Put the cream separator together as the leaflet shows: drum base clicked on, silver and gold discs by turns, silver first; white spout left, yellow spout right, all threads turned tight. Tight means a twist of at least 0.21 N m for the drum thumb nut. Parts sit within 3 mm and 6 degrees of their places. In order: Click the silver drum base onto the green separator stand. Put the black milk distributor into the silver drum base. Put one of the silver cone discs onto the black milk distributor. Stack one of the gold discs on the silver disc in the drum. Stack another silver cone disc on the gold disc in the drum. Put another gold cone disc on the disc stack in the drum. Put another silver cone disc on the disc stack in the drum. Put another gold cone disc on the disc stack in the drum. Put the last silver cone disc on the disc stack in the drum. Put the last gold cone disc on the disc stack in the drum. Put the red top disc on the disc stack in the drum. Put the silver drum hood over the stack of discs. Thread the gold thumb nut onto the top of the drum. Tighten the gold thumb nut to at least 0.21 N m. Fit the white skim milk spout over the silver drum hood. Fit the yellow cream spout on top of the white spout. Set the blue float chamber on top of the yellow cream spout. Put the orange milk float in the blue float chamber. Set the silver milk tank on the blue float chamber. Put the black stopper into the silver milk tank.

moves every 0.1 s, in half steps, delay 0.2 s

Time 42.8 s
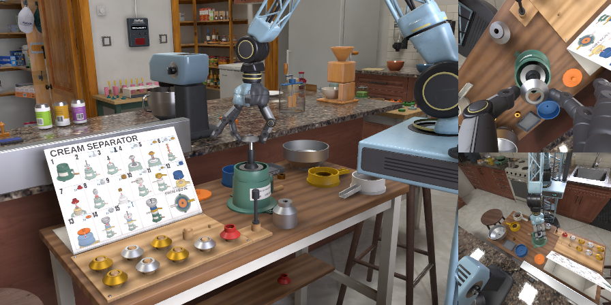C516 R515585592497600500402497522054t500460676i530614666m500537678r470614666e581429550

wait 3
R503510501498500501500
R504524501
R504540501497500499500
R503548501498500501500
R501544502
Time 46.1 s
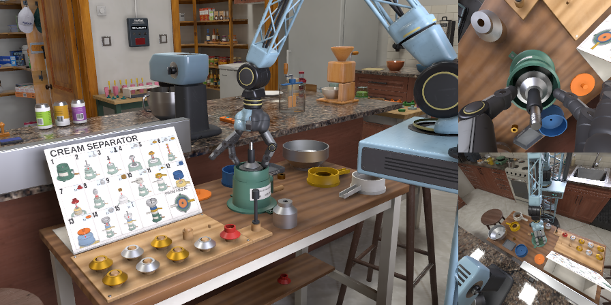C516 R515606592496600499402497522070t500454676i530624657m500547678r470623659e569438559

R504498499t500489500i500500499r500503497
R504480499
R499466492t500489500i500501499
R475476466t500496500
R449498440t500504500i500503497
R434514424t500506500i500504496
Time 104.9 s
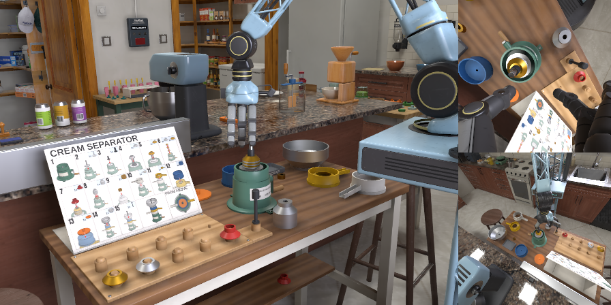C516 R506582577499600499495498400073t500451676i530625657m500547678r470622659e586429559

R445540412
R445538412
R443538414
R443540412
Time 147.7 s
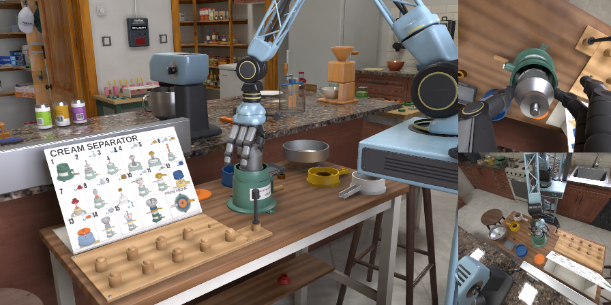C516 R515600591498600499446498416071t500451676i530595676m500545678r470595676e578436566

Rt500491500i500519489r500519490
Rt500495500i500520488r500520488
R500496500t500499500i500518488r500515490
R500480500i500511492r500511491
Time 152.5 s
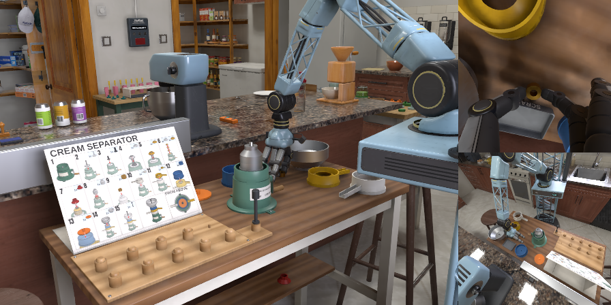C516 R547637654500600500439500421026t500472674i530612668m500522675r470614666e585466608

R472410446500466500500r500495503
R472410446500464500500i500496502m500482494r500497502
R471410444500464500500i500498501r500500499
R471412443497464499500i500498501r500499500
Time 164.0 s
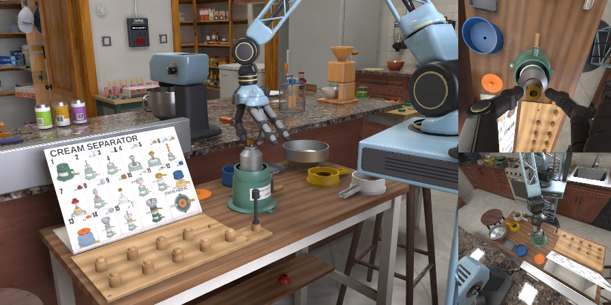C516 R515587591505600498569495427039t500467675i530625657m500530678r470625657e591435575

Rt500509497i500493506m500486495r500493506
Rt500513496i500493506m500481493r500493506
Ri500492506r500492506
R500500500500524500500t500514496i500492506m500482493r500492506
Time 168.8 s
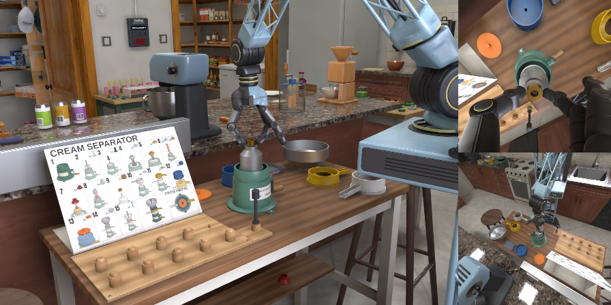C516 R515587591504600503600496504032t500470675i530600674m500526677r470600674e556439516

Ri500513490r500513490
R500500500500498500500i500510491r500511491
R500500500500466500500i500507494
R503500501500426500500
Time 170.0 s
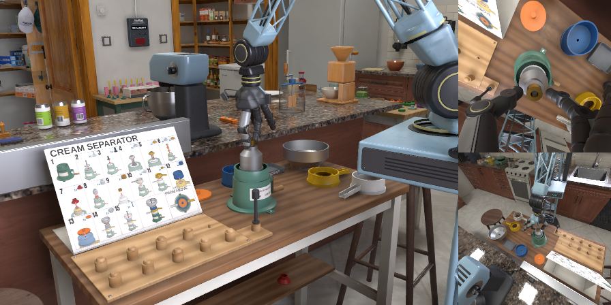C516 R516587591500600505543496590043t500465675i530624657m500532678r470624657e568432530

R501500502500408500500
R499498503500406500500
R501498502500406500500
R500500500500406500500
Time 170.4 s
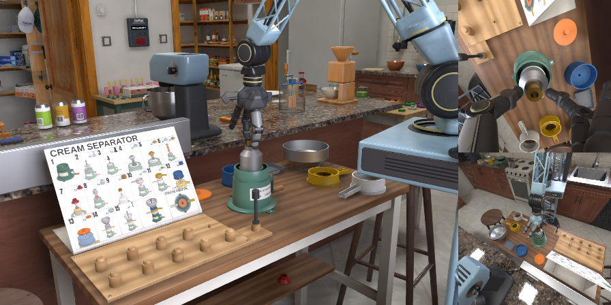C516 R515587591497600504466495594043t500465675i530625657m500532678r470624657e574430539

R500500500500406500500
R500500500500408500500
R500500500500408500500
R498500501500406500500
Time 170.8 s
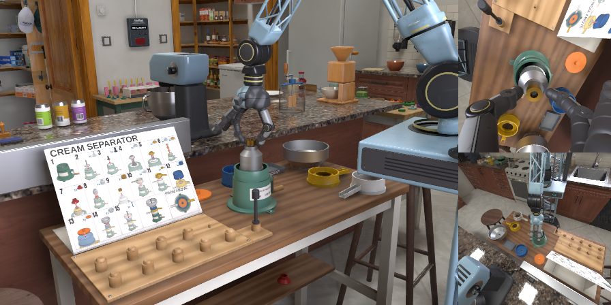C516 R515587592495600501413496550043t500465675i530625657m500532678r470624657e579429547

R498500501500406500500
R500500500500406500500e512506532
R500500500500404500500
R499498498500402500500
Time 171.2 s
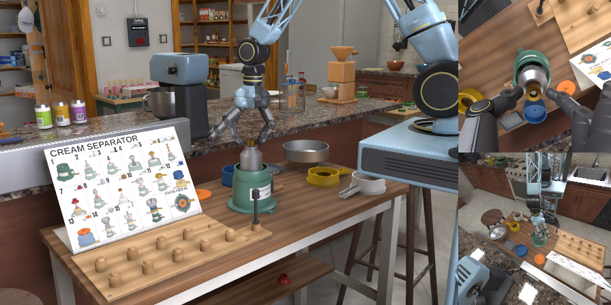C516 R515587591496600498402496483043t500465675i530625657m500532678r470624657e583430555

R500500500499400498500
R500500500499398498500
R500502500500398500500
R502500499500398500500
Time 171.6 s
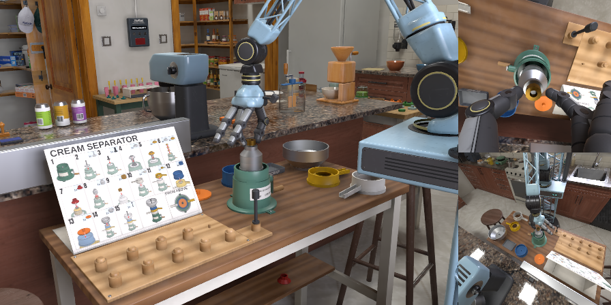C516 R515587591499600496438496422043t500465675i530625657m500532678r470624657e585431562

R501500497500396500500
R499500498500394500500
R500500500500392500500e512510528
R502500499500402500500
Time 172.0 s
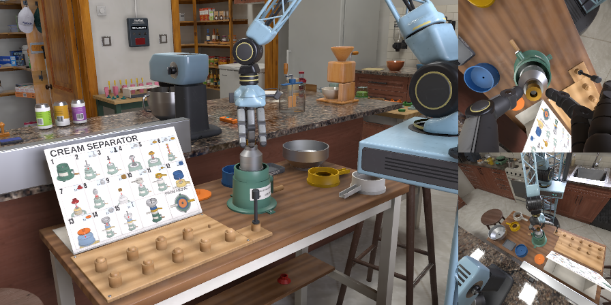C516 R515587591503600496510496401043t500465675i530625657m500532678r470624657e589433570

R501500497500442500500
hold
hold
R500500500
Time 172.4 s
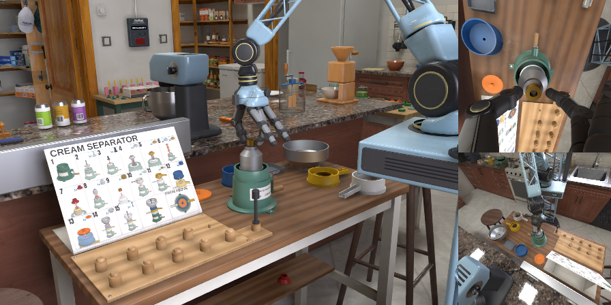C516 R515587591505600498568496427043t500465675i530625657m500532678r470624657e591435575

R500500500500500500500t500503500m500496500
Rt500506500m500493500
R500500500t500510500m500490500
Rt500509500m500495500
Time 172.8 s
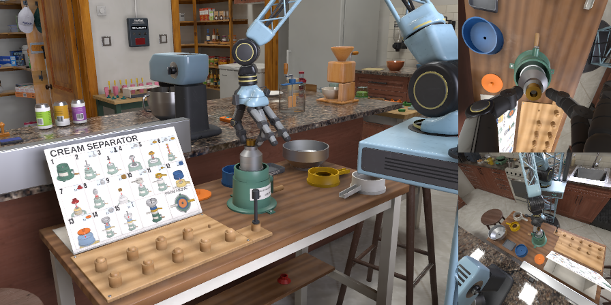C516 R515587591505600498569496428042t500466675i530625657m500531678r470624657e591435575

Rt500500501m500495500
Rt500502499i500499501m500495498r500499501
Rt500507497i500496504m500487495r500494505
Rt500514495i500492507m500480492r500493506
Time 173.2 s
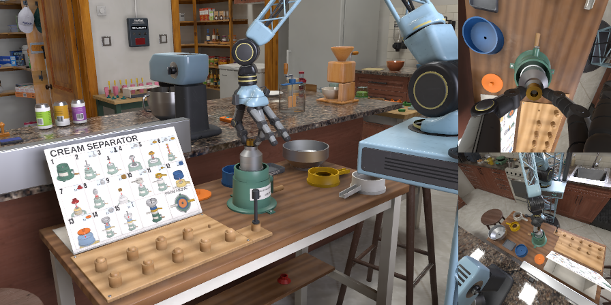C516 R515587591505600498569496428029t500471676i530625657m500524678r470624657e591435575

R500500500500528500500i500491507r500492506
R500498500500570500500t500514496i500492507m500480493r500492506
R500498500500600500500i500492506r500492506
R501498502500608500500i500492505r500492505
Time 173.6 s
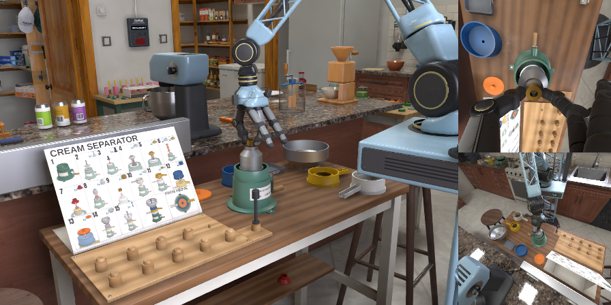C516 R515587591504600498558496419026t500472675i530616664m500522677r470617663e591435574

R501498502500606500500i500492505r500492505
R501500502498604501500i500493504r500492505
R503500501498604501500i500492504r500492505
R503500501500604500500i500493504r500492505
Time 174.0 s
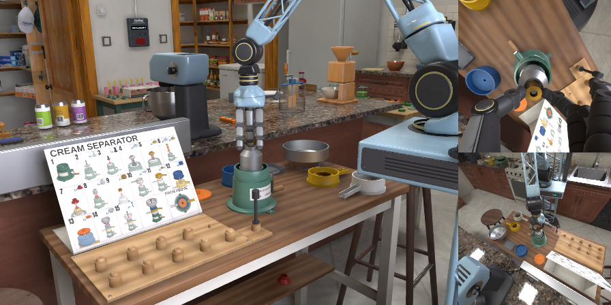C516 R515587591501600496484496401026t500473675i530607670m500522677r470607670e588433568

R502500499500602500500i500493503r500493503
R502500499500600500500i500494503
R502500499498598501500
R501500497498598501500i500497501r500498501
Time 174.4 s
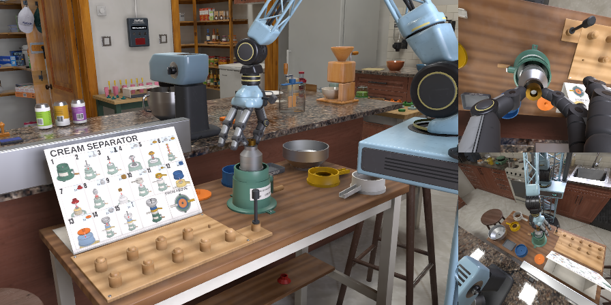C516 R515587592498600496420496440026t500473675i530599675m500522678r470598675e585431561

R501500497500596500500
R501500497500594500500
R501500497500594500500
R501500497500594500500e476498458
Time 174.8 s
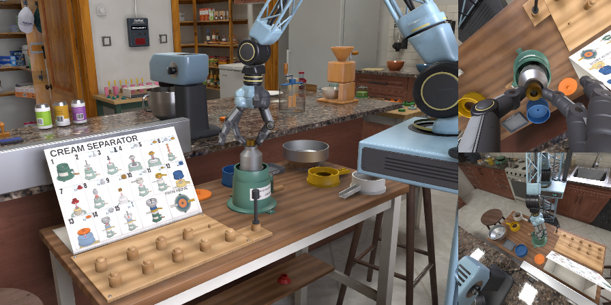C516 R515587592495600498400496507026t500473675i530595676m500522678r470595676e582430554

R501500496500594500500
R501500496498592501500
R499500496498592501500
R499500496500594500500
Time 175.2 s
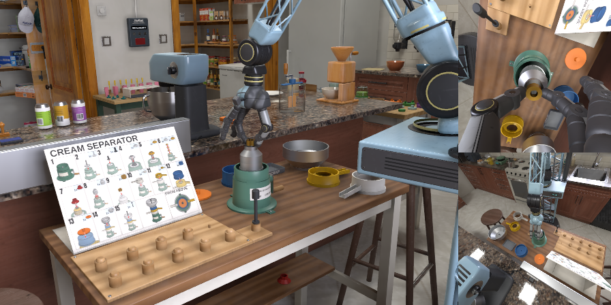C516 R515587592495600501423496563026t500473675i530595676m500522678r470595676e578429546

R499500496500594500500
R499500496500594500500
R499500496499594498500
R497500497499594498500e463516452
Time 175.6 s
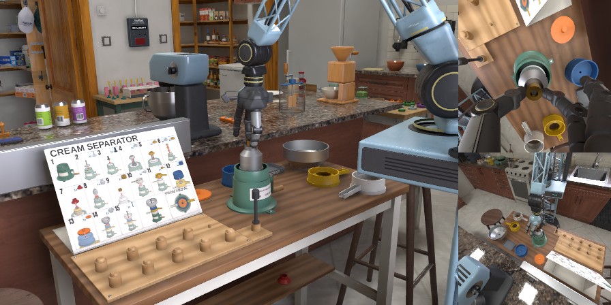C516 R516587592497600504490496599026t500473675i530595676m500522678r470595676e573430538

R497502497500596500500
R497500497500598500500
R497500499500598500500
R497502499500598500500
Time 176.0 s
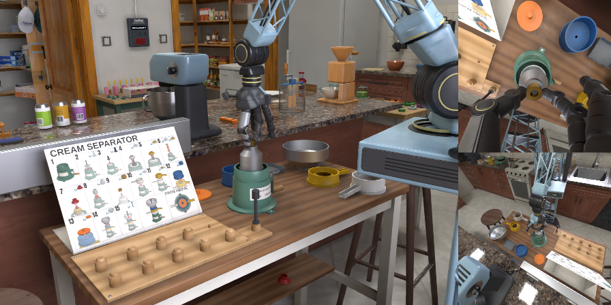C516 R516587591500600505549496587026t500473675i530595676m500522678r470595676e566432529

R497502499500600500500
R497502499500596500500
R498502501500564500500
R498500501500526500500
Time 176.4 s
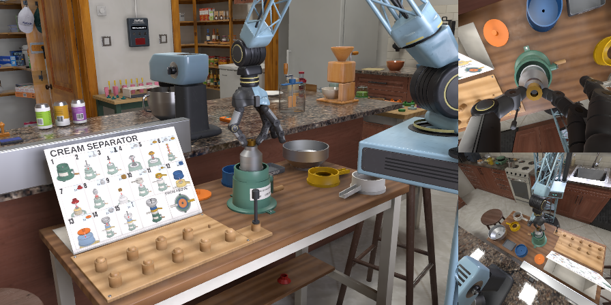C516 R516587591503600504595496532026t500473675i530595676m500522678r470595676e559437520

hold
hold
Rt500510497m500483494
Rt500504499m500493498
Rt500499500m500500501
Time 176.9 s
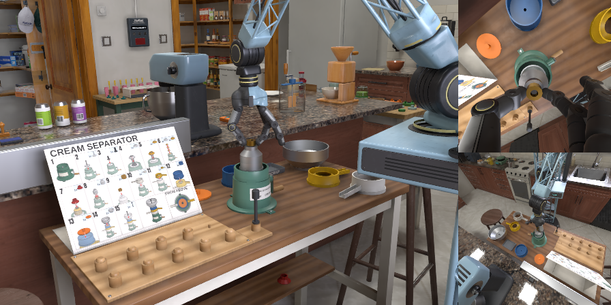C516 R515587591504600503600496503026t500473675i530595676m500523678r470595676e556439517

Rm500501500
R500502500t500499500
Rt500499500m500500499
Rt500497500m500501500
Rt500492500i500509496m500507500r500508496
Rt500493500i500519490m500509500r500517491
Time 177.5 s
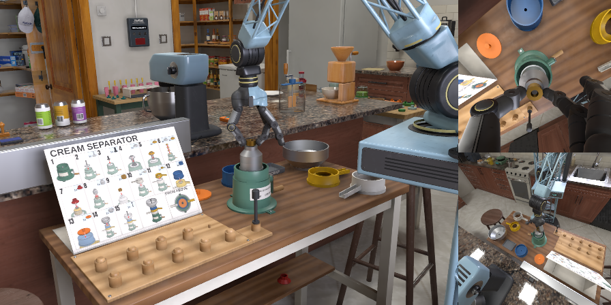C516 R515587591504600503600496503030t500472676i530595676m500525678r470595676e556439517

Rt500496500i500520489m500507500r500517490
Ri500517488m500502500r500516489
Ri500512491r500514489
Ri500509493r500511491
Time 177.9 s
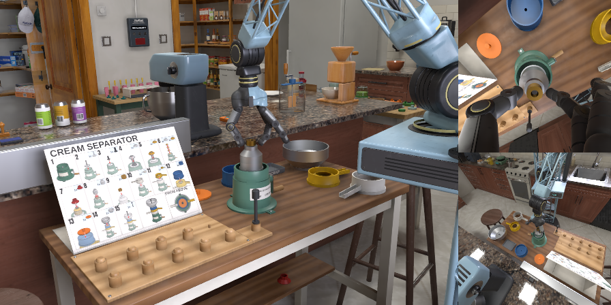C516 R515587591504600503600496503044t500465676i530611668m500533678r470609669e556439517

Ri500506495
R500500500500496500500r500504497
R503500501500462500500
R503498501500422500500
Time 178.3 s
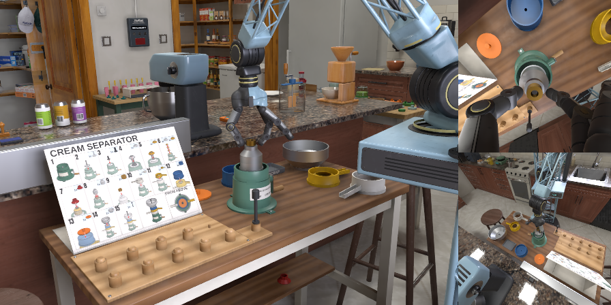C516 R515587591504600503600496504044t500465676i530624658m500532678r470623658e556439517

R503498501500402500500
R501498502500400500500
R500500500500402500500
R501498502500402500500
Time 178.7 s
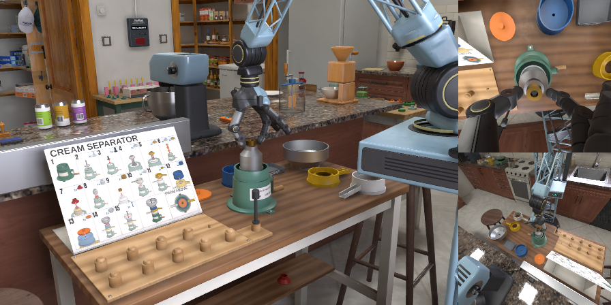C516 R516587591502600504583496556044t500465676i530624657m500532678r470625657e561435522

R501498502500404500500
R501498502500404500500
R501500502501406502500
R501500502501406502500
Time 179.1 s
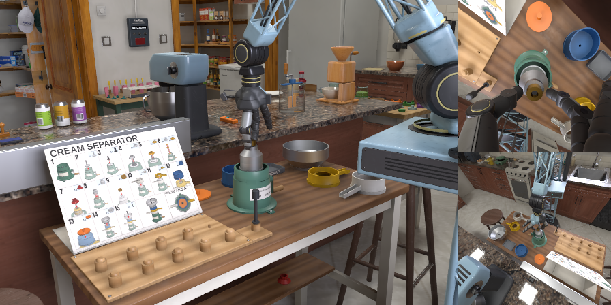C516 R515587591499600505525496597044t500465676i530624657m500532678r470624657e568432531

R500500500500408500500
R500500500500408500500
R500498500500406500500
R501498502500406500500
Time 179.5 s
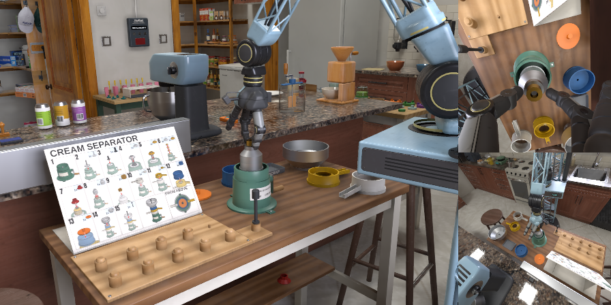C516 R515588591496600503457496590044t500465676i530624657m500532678r470624657e574430540

R498500501500408500500e517500534
R498500501500408500500
R500500500500406500500
R501500502500404500500
